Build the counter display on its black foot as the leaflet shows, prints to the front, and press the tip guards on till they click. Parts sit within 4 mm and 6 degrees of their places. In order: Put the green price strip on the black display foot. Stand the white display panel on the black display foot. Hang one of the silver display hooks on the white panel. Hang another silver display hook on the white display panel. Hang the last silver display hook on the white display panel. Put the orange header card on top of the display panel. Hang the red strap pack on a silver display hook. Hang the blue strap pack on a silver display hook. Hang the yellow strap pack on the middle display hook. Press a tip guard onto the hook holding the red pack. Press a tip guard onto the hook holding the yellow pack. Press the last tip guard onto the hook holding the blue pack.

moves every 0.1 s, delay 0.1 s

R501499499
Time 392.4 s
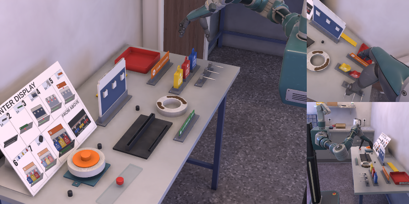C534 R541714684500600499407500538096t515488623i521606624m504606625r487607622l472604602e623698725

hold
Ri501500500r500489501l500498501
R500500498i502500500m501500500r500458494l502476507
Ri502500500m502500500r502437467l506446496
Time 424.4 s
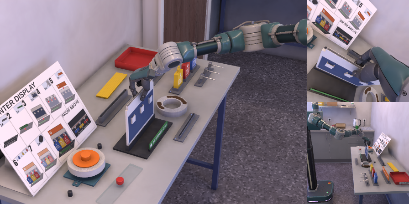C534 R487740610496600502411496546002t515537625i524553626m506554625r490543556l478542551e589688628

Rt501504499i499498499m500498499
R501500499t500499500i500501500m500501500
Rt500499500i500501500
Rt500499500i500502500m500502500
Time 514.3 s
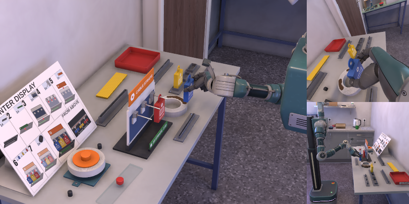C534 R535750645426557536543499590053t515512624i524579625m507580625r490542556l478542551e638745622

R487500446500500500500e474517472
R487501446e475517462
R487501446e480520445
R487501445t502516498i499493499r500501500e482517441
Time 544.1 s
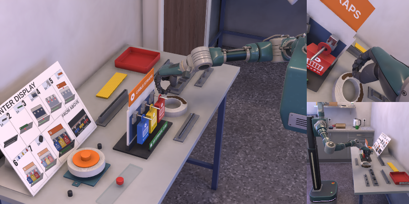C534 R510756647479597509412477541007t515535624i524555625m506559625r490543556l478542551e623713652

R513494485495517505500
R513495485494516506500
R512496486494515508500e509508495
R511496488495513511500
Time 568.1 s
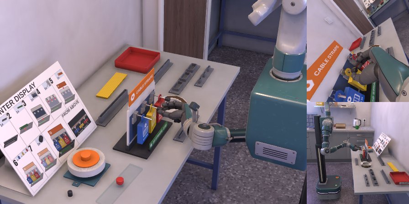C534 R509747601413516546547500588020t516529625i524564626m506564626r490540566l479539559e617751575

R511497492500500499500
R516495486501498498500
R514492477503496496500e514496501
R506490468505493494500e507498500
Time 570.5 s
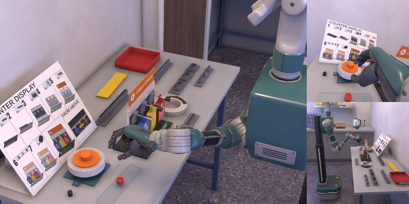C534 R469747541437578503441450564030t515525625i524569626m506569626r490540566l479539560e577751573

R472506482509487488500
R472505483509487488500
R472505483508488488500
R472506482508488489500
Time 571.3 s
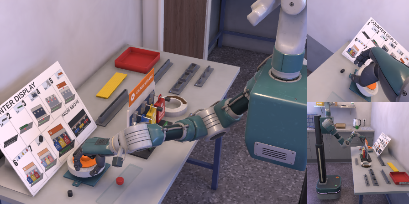C534 R445753527467594508409466525030t515525625i524569626m506569626r490540566l479539560e549739569

R478513497508487489500
R481516503509488489500
R483518506509488489500
R485519506508488489500e482480498
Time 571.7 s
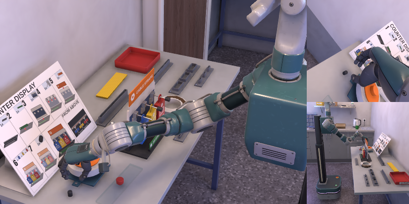C534 R437760527481597516402480504030t515525625i524569626m506569626r490540566l479539560e538730567

R487520505506490491500e482478500
R490522505505493493500e486481500
R495521504503496496500e491488499
R499516501e495494499
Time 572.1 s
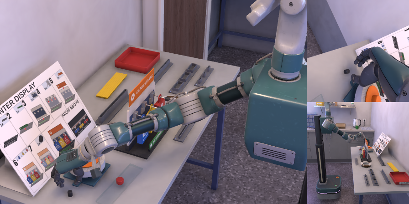C534 R432769529491597523401494490030t515525625i524569626m506569626r490540566l479539560e531722567

R501510499500499500500e498498500
hold
hold
hold
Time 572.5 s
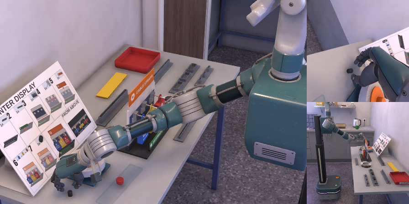C534 R431773530491597523401494488030t515525625i524569626m506569626r490540566l479539560e530720567

R501502500t500507500i500494500m500494500
R501506500e498496501
R501510500t500507500i500494500m500494500e496493501
R500512500t500506500i500494500m500494500e496493500
R501512499t500505500i500494500m500494500e497496499
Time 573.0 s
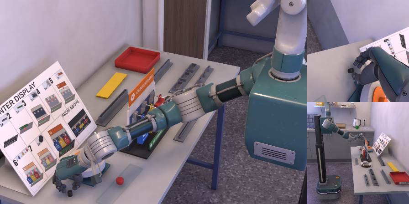C534 R431775530491597523401494488017t515531625i524563626m506563626r490540566l479539560e529719568

R501509499t500505500i500494500m500493500e497497499
Rt500501499m500498499e497496500
Rt501507498i499497499m500497498
Rt502513496i499496498m499494497r500500497l500500498
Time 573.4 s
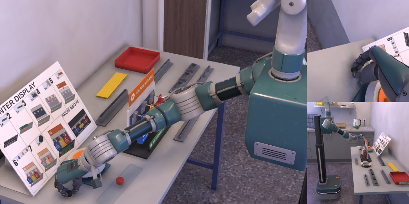C534 R431779530491597523401494488010t514534625i524558626m507558626r490540566l479539560e528717568

Rt502517494i499494497m499493496l501500497
Rr500500497
Rt502515495m500493497r500500497l501501498
Rr500500497l501500498e497495501
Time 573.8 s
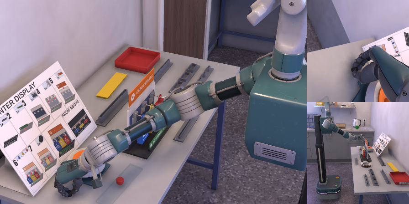C534 R431779530491597523401494488007t515536624i524558625m506558625r490540563l479539557e528717568

R501499499i498493497r500500497l500500498
R501495499
R501491499t501512496i498494498m500494497r500501497l500500498
R501489499t501510497i499495499m500495498l500501498
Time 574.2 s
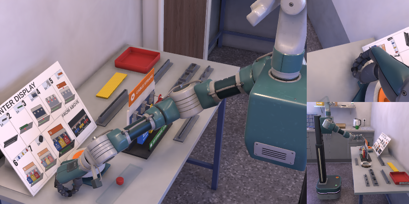C534 R431778530491597523401494488007t515536624i524558625m506558625r490540560l479540555e527716569

R501491500r500501498l500501498
R501495500r500501498l500501498
hold
hold
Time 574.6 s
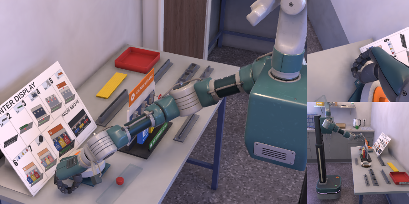C534 R431775530491597523401494488008t515536624i524558626m506558626r490541557l478541552e527714570

R505493496499502502500t501510497r499502499l500501499
R510486492497504504500e503500509
R518476487495507506500e506501514
R523469484494510509500
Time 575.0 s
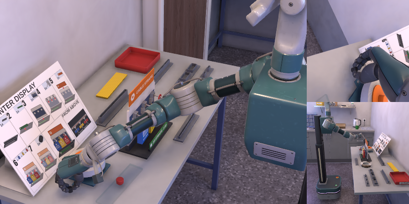C534 R433772528489597521401491491008t515536624i524558626m506558626r490543556l478542551e528715572

R524469485493511511500
R521474489492512511500t501512496i498493497m500493497
R517483495491512511500t501513496
R513491500492512512500t501514495
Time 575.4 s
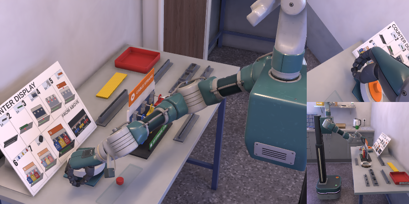C534 R442760523477597513403476508008t515536624i524558625m506558626r490543555l478542551e533718578

R512495503492513512500
R511496503492513512500
R511496502492512512500
R511496502492512512500e513513499
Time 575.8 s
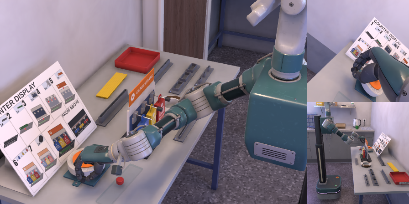C534 R447756523462592506412462530008t515536624i524558625m507558626r490543555l478542551e539726579

R511496503492512512500e512513498
R510497503492512512500t501511496e512514496
R510497502492512512500t501510497i499494498m499494497e512514493
R511496502492513512500t501512496e511513492
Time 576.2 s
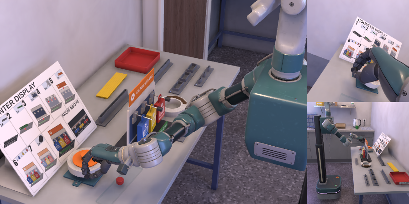C534 R450754525447585503427453549008t515536624i524558625m507558626r490543555l478542551e545732578

R511496502492513512500t501514496i499493498m499493497
R510496502492512512500t501514495
R510496502492512512500t501512496i499494498
R510497502492512512500t501509497i499495498m500495498
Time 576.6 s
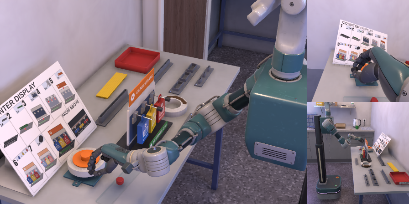C534 R454752526434575504446449567007t515536624i524558625m506558625r490543555l478542551e549737574

R511497503492512512500t501510497i499494498
R513497505492512513500t501509497
R518497512492512513500e513509498
R524498519492512512500t501510497e517508506
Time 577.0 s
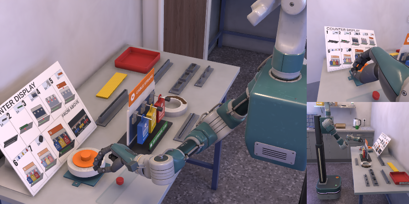C534 R458750529422563508469451581008t515536624i524558625m506558625r490543555l478542551e554742570

R529499527492512512500i498495498e523509511
R533500531492512513500t501511496i498494498m500494497
R535500533492512513500t501513496e538514508
R535500533492512512500t501514496i498493498m500493497e545516501
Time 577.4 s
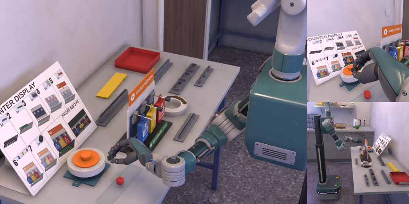C534 R470749540414549515493458591008t515535624i524558625m506558625r490543555l478542551e564746574

R534500532492512512500e546515497
R534500532492512513500e545512494
R534500533492512513500i499492497e545510492
R534500533493512512500e542507493
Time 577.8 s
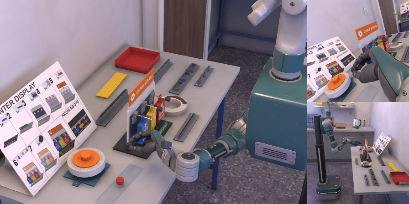C534 R485749555410536525515471594007t515536624i523558626m506558625r490543555l478542551e583752574

R534499532493512512500e539505492
R533499532492512513500e536502492
R531499531492512513500t501512496i499494498m500494498e534501490
R527499530493511511500t501513495m500493497e529500489
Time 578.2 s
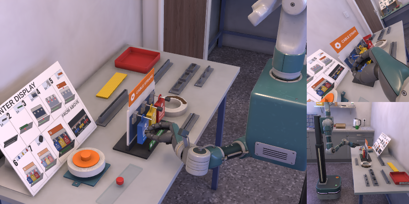C534 R499748570410523538535487593007t514536624i524558625m506558625r490543555l478542551e601754571

R517499525495509508500t501514495i498493497
R505499519496507506500t501512496i498494498m500494497
R496499512t501509497i498495498
R493499506m500495498
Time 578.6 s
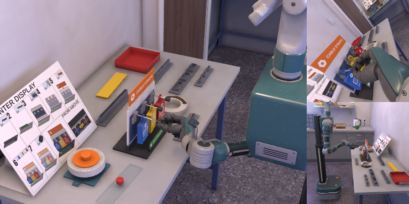C534 R507747582413515548548500588007t514536624i524558625m506558626r490543555l478542551e609754568

hold
hold
R500500498
R500500498500500501500
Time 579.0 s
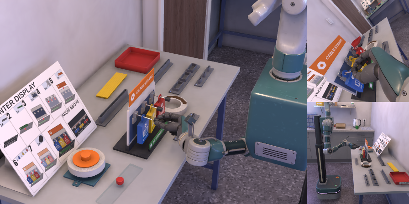C534 R505747584414515548549501587008t514535624i523558625m507558626r490543555l478542551e607755569

hold
R500499499500500500500
hold
hold
